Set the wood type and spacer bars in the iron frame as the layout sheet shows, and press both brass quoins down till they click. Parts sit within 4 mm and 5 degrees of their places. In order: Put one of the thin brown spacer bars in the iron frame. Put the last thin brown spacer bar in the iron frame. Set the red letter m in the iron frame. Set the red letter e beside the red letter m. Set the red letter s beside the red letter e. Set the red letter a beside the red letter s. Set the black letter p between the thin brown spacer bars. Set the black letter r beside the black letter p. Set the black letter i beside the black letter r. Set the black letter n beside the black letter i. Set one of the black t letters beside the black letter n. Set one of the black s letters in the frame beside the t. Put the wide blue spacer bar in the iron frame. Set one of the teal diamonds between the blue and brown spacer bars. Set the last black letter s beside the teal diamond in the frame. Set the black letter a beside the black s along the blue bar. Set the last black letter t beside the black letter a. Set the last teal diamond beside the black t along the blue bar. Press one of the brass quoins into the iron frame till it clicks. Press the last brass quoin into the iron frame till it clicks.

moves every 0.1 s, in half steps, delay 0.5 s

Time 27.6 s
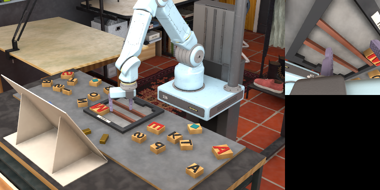C527 R492703602500600499400500499069e517596656

R557508460500536500500
R527508480500520500500
R512506493
hold
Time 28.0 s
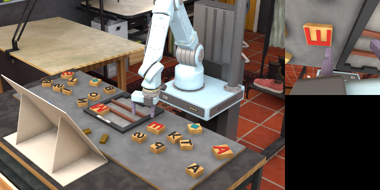C527 R511703588501600500409501541069e528597647

R498500500
hold
R495506497500502500500
R488520491
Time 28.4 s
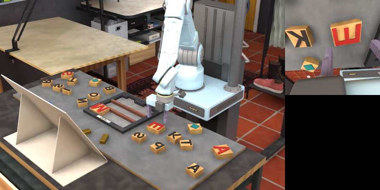C527 R522705581500600500421500562069e537600640

R486530489
R489530493
R494520499500500500460
R498510500500500500460
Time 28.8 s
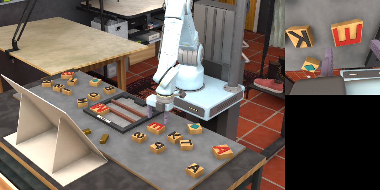C527 R521705580500600500422500562069e536600640

R500502500500500500460
R500500500500500500460
R500500500500500500490
R500500500500500500490
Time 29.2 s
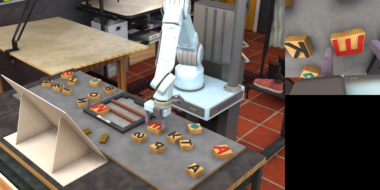C527 R519711579500600500422500563067e534604636

R500490500500500500490
R500474500
R493460504500494500500
R480452514500484500500
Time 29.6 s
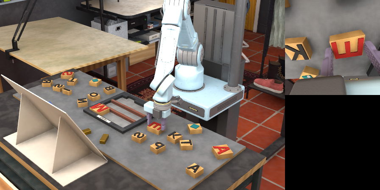C527 R519711579500600500422500563057e534604636

R456458531500464500500
R428476553500440500500
R406492567500426500500
R401498571500422500500
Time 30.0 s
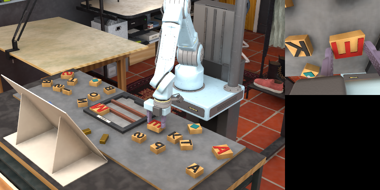C527 R518706579500600500421500561056e535602638

R403498572500420500500
R403500572500420500500
R401502571500418500500
R404504570500420500500
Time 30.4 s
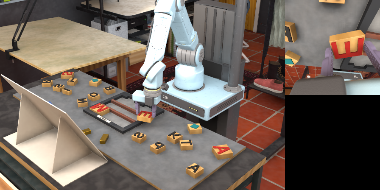C527 R504700590500600500403501525056e525597649

R413506564500430500500
R440512546500450500500
R468516523500472500500
R488510509500488502500
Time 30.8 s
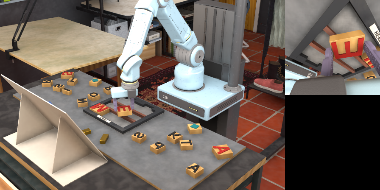C527 R483700605501600500406501465056e511597661

hold
hold
hold
R500506498
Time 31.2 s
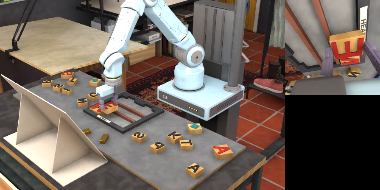C527 R469703615501600500427501431056e501600669

R500514498
R500522498
R500526500
R496524501
